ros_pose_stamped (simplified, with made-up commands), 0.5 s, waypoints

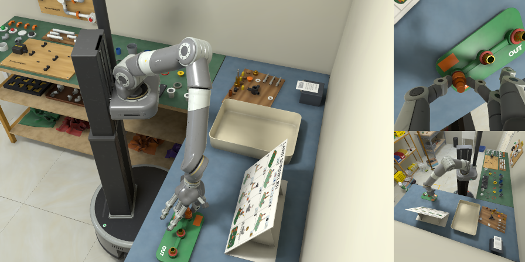R 302 -481 60, -10 -6 -99, -83 -54 12, 26, tips 0 -26 175, 30 102 174, 0 23 178, -30 98 176. Base. Camera 337 -1371 1413, 0 70 -71, 100 -1 0
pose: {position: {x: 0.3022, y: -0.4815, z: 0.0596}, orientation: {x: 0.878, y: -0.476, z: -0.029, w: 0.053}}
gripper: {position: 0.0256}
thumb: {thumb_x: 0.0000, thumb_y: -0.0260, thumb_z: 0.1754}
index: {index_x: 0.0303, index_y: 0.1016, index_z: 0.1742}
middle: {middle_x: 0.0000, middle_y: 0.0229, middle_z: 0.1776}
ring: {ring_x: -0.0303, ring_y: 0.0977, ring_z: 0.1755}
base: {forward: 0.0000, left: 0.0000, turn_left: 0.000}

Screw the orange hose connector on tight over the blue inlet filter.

pose: {position: {x: 0.3030, y: -0.4826, z: 0.0604}, orientation: {x: 0.551, y: -0.833, z: -0.050, w: 0.032}}
gripper: {position: 0.0109}
thumb: {thumb_x: 0.0000, thumb_y: -0.0087, thumb_z: 0.1694}
index: {index_x: 0.0303, index_y: 0.1075, index_z: 0.1699}
middle: {middle_x: 0.0000, middle_y: -0.0035, middle_z: 0.1664}
ring: {ring_x: -0.0303, ring_y: 0.0973, ring_z: 0.1757}
